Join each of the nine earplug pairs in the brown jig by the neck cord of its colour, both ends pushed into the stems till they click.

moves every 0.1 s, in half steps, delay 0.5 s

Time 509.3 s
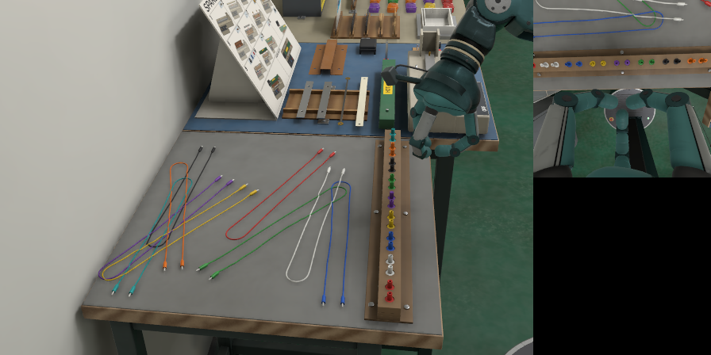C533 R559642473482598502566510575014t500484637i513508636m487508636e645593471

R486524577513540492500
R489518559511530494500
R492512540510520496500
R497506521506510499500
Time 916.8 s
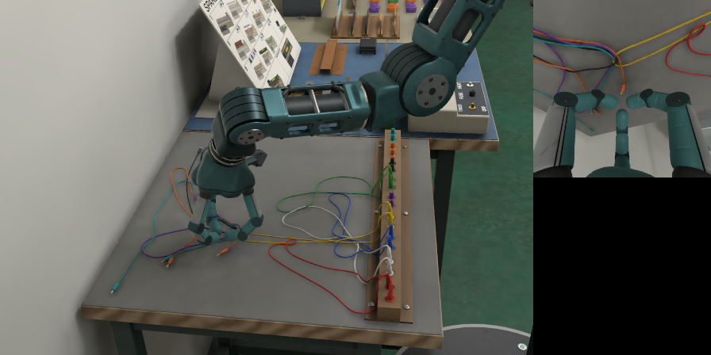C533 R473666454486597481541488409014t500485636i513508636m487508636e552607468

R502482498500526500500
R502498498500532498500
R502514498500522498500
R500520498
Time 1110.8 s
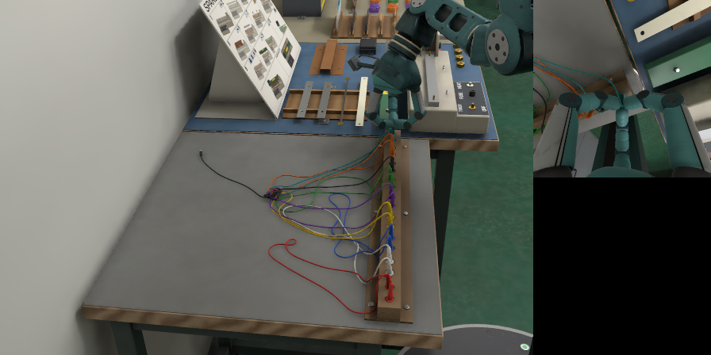C533 R557663534500600500591500542004t500489637i510506637m492505636e593599479

Rt500511493i486492489m511494488
Ri486492489
R500504500
R502508498t500511492i485492488
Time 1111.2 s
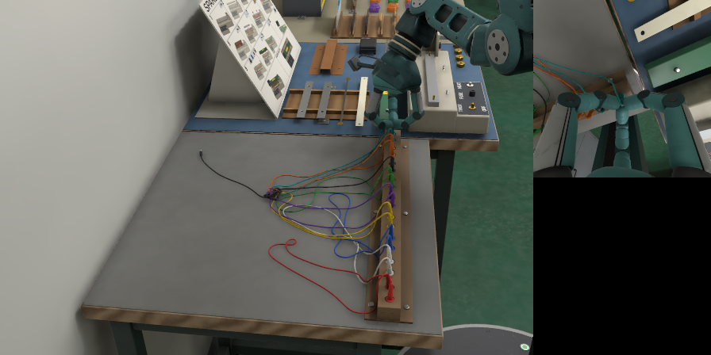C533 R557663534500600500591500542003t500488637i510506637m496502637e593599479

R504512497t500512492i484491487m513493488
R503514495t500513491i483490486m514492486
Rt500514490i481489484m516491485
R501514496t500514489m516491484
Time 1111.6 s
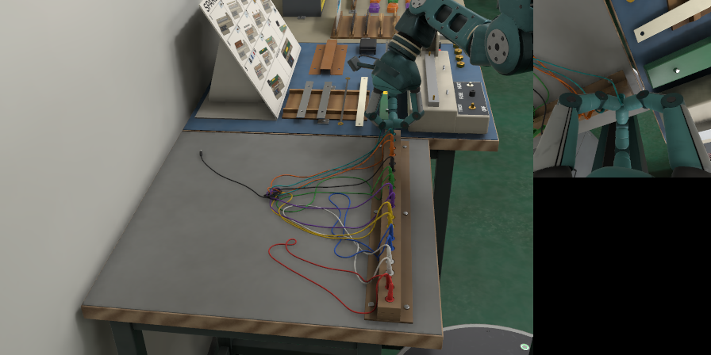C533 R556663535500600500591500542001t500489636i509505637m496502636e593599479

hold
hold
R502510498t500512491i483490486m514492487
R502506498t500504496i492496493m503498494
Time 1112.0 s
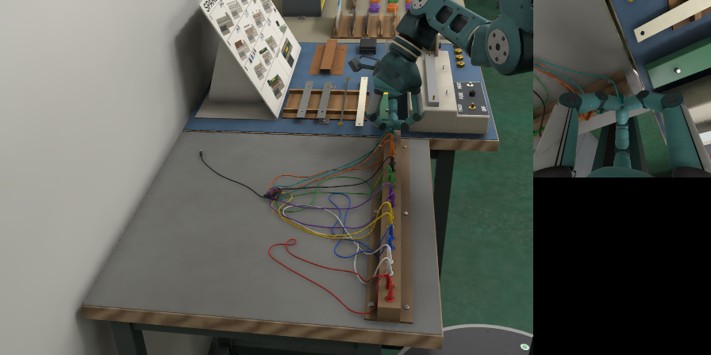C533 R557664534499600501591500542001t500489636i509505636m496502635e593599479

R500504498t500494500i503502499m491505500
R500502500t500491501i508504500m487508501
R500498500t500490502i509505502
R500492500t500495501m493504502
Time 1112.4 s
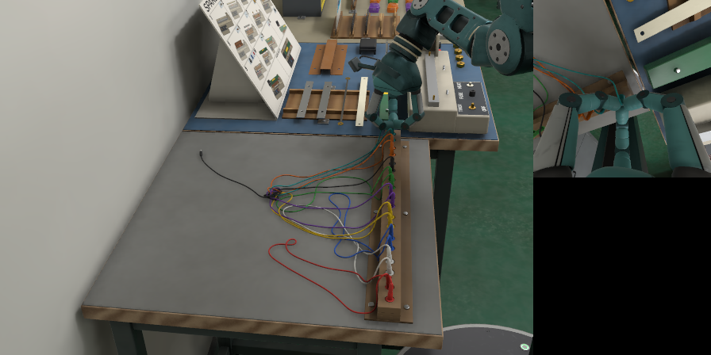C533 R557664534499600501591500542001t500489636i509505636m496502635e593599479

R502474498t500499500i502501501
R500456498500498502500
R484444503505482505500
R465442508512462510500t500504500i497498500m502499500
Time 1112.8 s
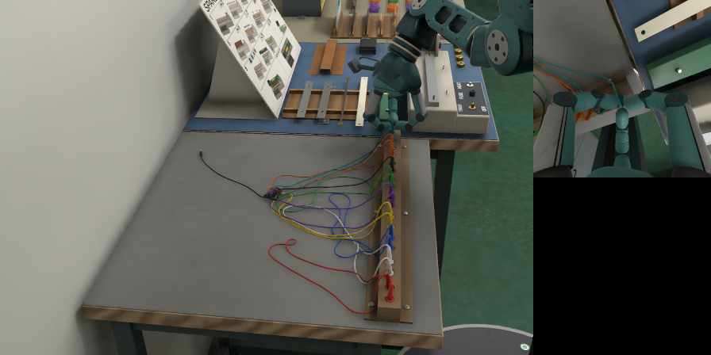C533 R557664534500600500591500542015t500483636i514508635m487507635e593599479

R430450520522442512500t500503499i497499498m502499499
R404464532529428515500t500507496i492495494m508495495
R391472539533424513500t500500499i499500500m501500500
R389472539536424510500t500504498i494497497m505497497
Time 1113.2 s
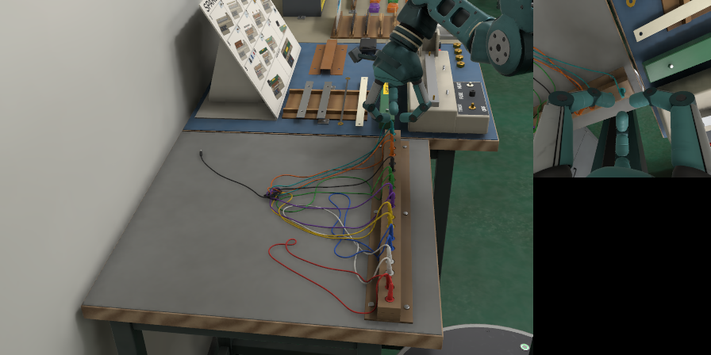C533 R557659534499600500590501543023t500480637i517510637m483510636e593599479

R388470535539422505500t500499502i501501503m499501503
R390468531540420499500t500502500i497498499m504498499
R389466527543418493500t500499502i503501502m498501502
R390464521545416488500
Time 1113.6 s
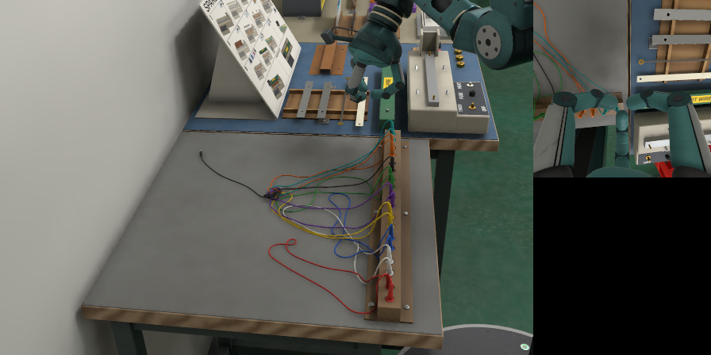C533 R540647540485598516560496580012t500485634i512507633m488507634e590599485

R391464514546414482500
R392462510547414478500i501501501
R399462503546414472500
R406458496545414468500
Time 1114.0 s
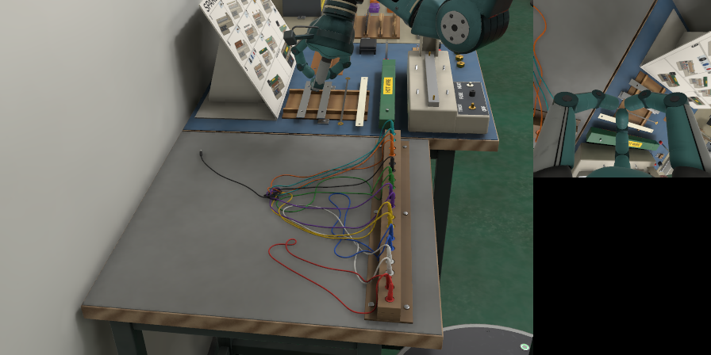C533 R515640548470590531506470595009t500486635i511506635m489506635e578596497

R411458491543416464500
R417460488542416460500
R425460486540416459500
R433460485537418457500
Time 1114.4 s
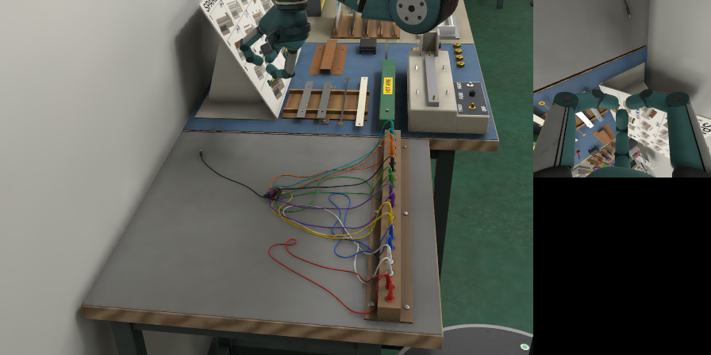C533 R491632551460583538445445563013t500485636i513508636m487507636e560589503

R442460481535418454500
R450462480530418450500
R461462476526418447500
R471462472521418444500
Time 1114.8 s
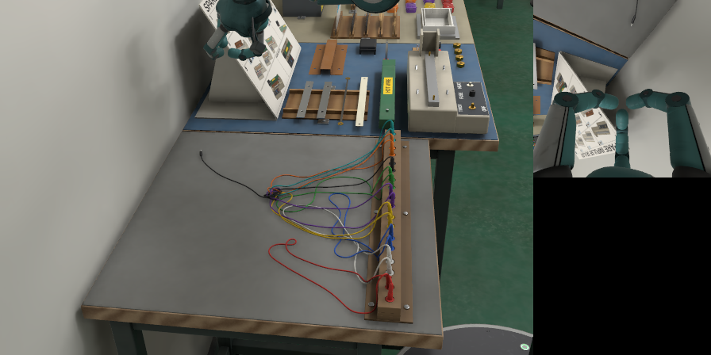C533 R473624549458582538412453505014t500485636i513508636m487507636e542579502

R479464471513418443500
R485466472507420444500
R489474473503424449500
R490486475499434458500
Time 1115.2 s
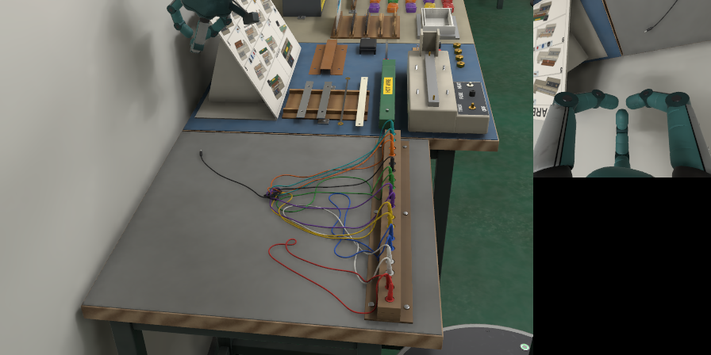C533 R459615545467588534424496435014t500485636i513508636m487507636e530569497

R493508485498458474500
R497526494498480488500
R500524498
R500508500500498500500
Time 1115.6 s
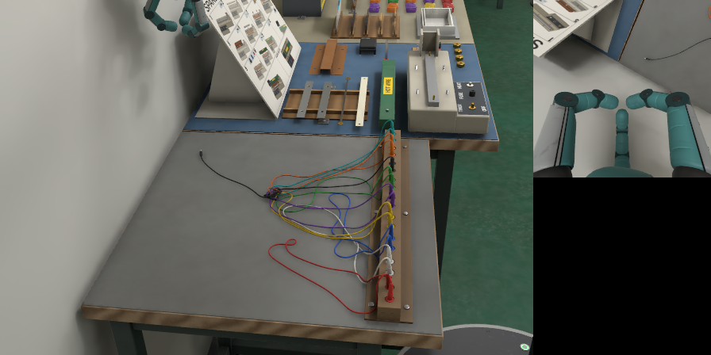C533 R455607538487595527480525405014t500485636i513508636m487507636e524563493

hold
hold
hold
R500506500
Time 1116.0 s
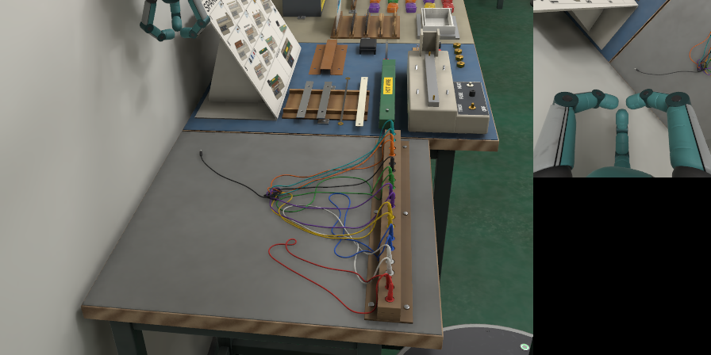C533 R454609535497597524510524404014t500485636i513508636m487507636e523561492

R500516502e500514500
R500526502e500528500
R500534500e500538500
R500540500e500540500
R500550500e500542500
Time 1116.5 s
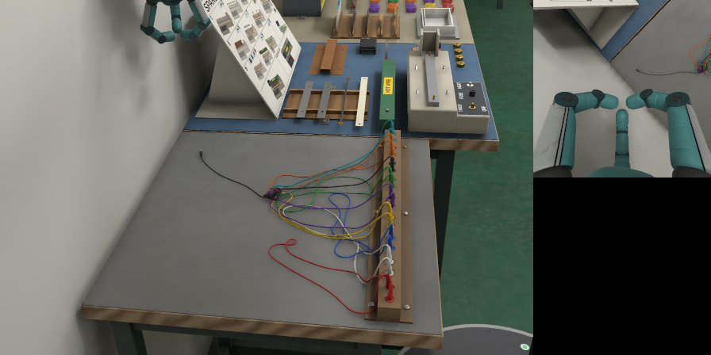C533 R454610535497597524511524404014t500485636i513508636m487507636e523562492

R500552500e500542500
R500546500e500542500
R500540500e500542500
R500540500e500542500
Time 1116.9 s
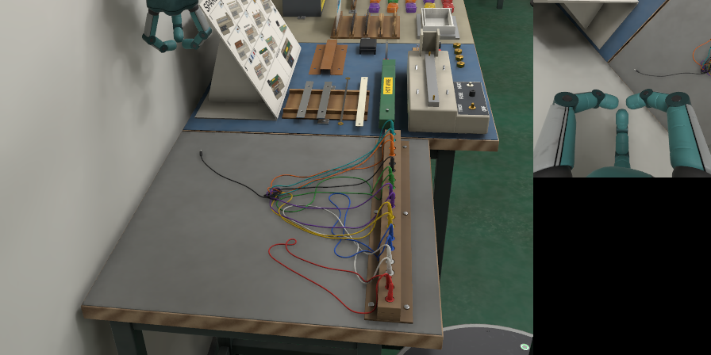C533 R454616536497597524511524404014t500485636i513508636m487507636e523567493

R500542500e500542500
R500538500e500542500
R500538500e500540500
R500540500e500540500
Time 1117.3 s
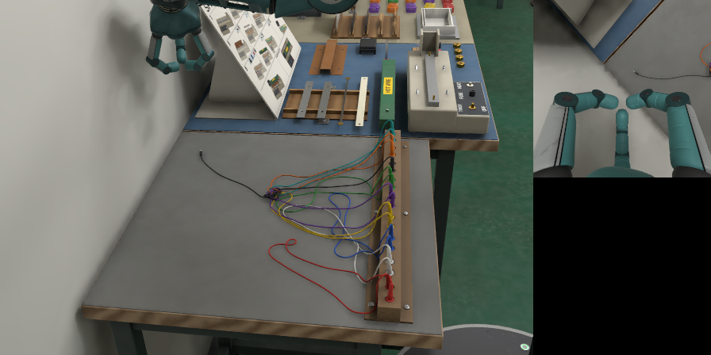C533 R454626536497597524511524404014t500485636i513508636m487507636e523576492

R500542500e500540500
R500538500e500540500
R500538500e500540500
R500540500e500540500
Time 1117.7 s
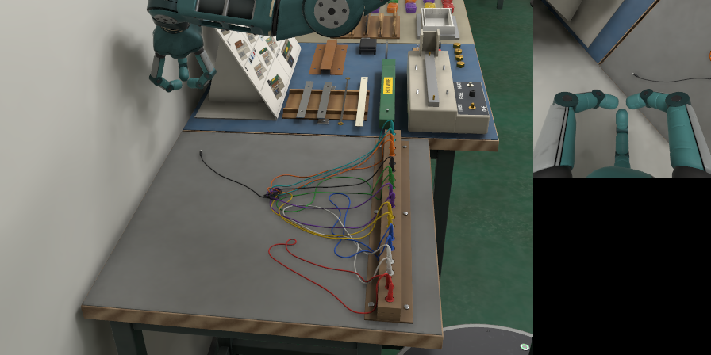C533 R455634536497597524511524404014t500485636i513508636m487507636e523585492

R500540500e500540500
R500540500e500540500
R500538500e500540500
R500538500e500540500
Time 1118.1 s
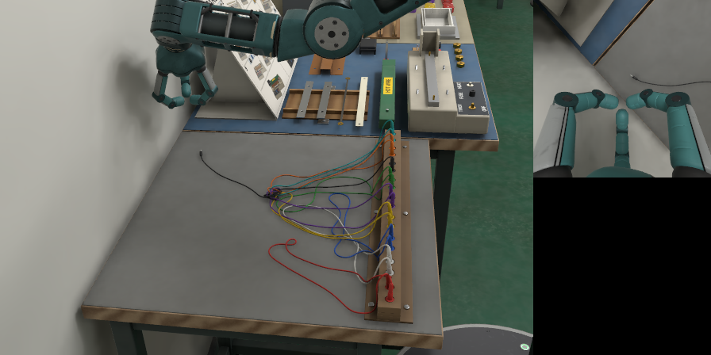C533 R454644536497597524511524404014t500485636i513508636m487507636e523594492

R500540500e500540500
R500540500e500540500
R500532500e500540500
R500522500e500536500
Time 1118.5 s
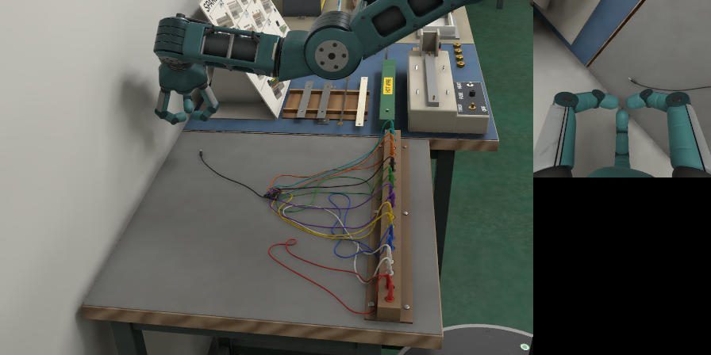C533 R454652536497597524511524404014t500485636i513508636m487507636e523603492

R500514500e500522500
hold
hold
R511516502500502500500
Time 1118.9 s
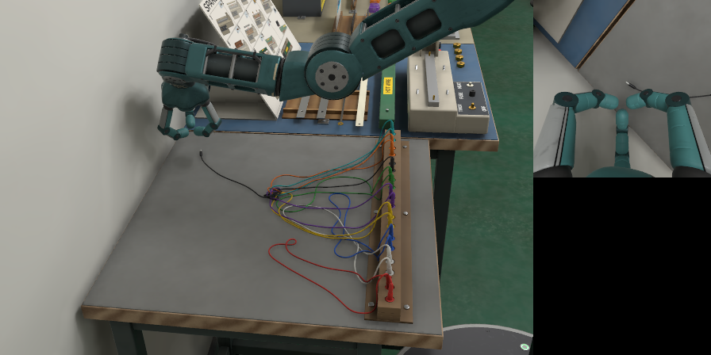C533 R454662536497597524511524404014t500485636i513508636m487507636e523612492

R519534503500504500500
R519538503
R513532504500502500500
R507524503
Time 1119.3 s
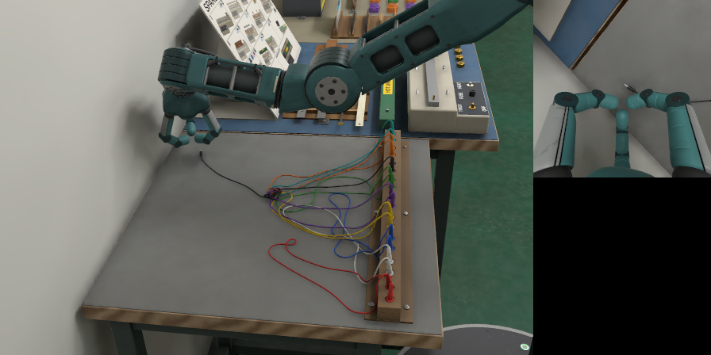C533 R454665536497597524511524404014t500485636i513508636m487507636e523617493

R502518500
hold
R500504498
Rt500503500i498499501m502499501
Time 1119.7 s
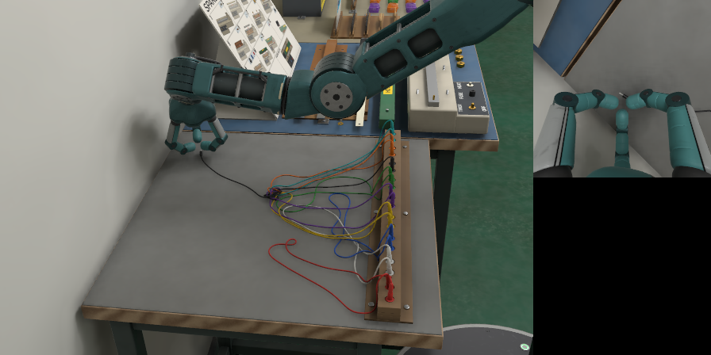C533 R457670536498597524510524403014t500485636i513508636m487507636e525620492

Rt500505500i496498501m504498501
Rt500505500
Rt500505500i496498500m504498500
Rt500499500i496497500m500500499
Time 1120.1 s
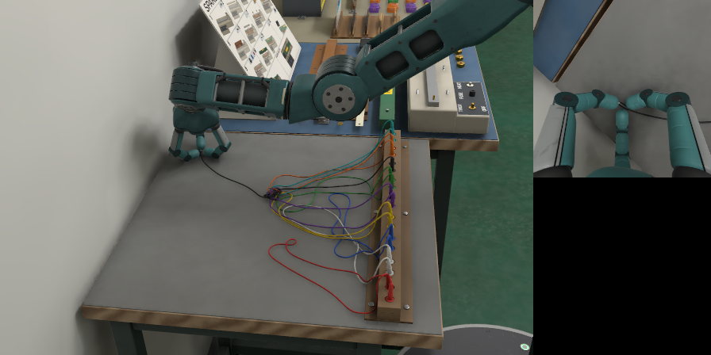C533 R458674536498597524509524403013t500485636i513508636m487507636e526620493

Rt500500499i498499498m502499498
Rt500502498i496498496m505497496
Rt500505497i494497495m507496495
Rm507496495
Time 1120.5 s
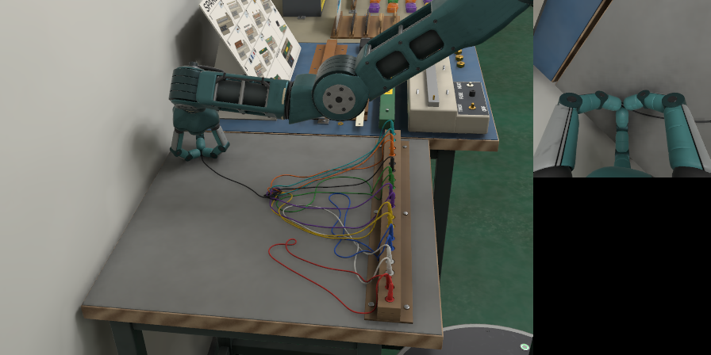C533 R458674536497597524509524403005t500490636i510506637m490506637e526620493

hold
hold
hold
R500492500
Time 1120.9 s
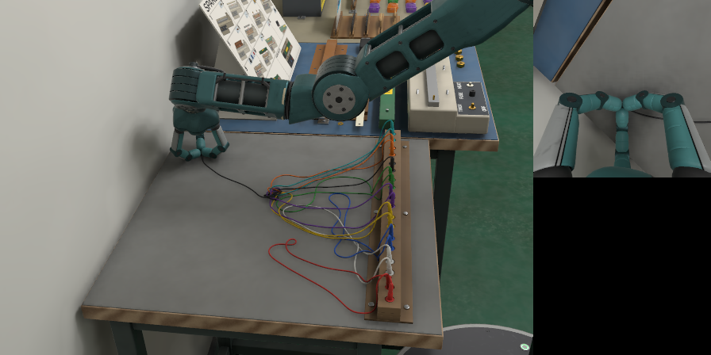C533 R458674536497597524509524403004t500490636i509505636m490506636e526620493

R500480500
R500466500
R500460500
R500474500
hold
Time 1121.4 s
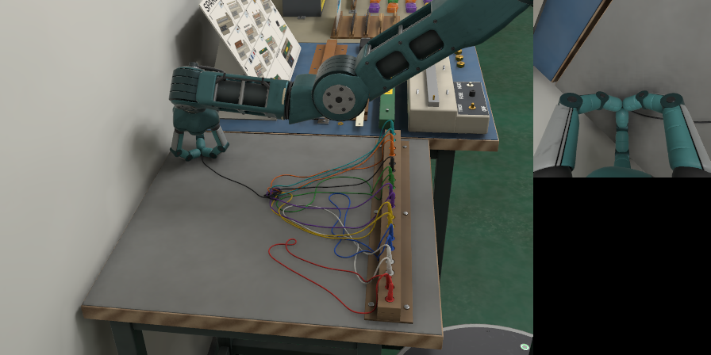C533 R458674536497597524509524403004t500490636i508505636m490506636e526620493

hold
R500500500
R502494500
R502486500e502486500
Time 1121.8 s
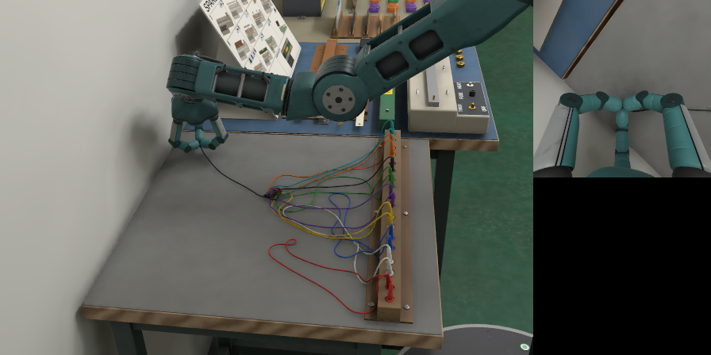C533 R458668536498597524509524403004t500491636i508505636m490506636e526620493

R500478500e500474500
R500468500e500464500
R500460500e500460500
R500452500e500458500
